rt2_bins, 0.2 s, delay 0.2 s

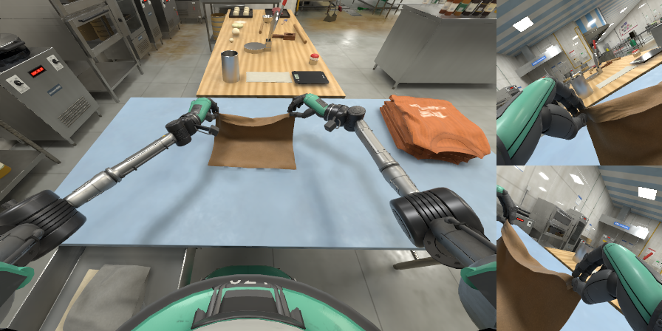R 687 -177 931, 41 55 -73, 61 43 67, 0, tips 17 45 121, 21 59 125, 4 59 124, -13 55 122, -28 57 109. L 687 133 926, 63 -25 -74, -74 11 -67, 0, tips 16 -43 122, 21 -58 125, 4 -56 124, -13 -53 122, -27 -55 109. Base. Head 0 48. Camera 113 0 1333, 61 0 -80, 0 -100 0

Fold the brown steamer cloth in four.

0 120 129 126 128 128 128 254 128 128 128 128 128 128 128 128 128 128 128 128 128 128 128 120 129 126 128 128 128 255 128 128 128 128 128 128 128 128 128 128 128 128 128 128 128 128 128 128 128 128
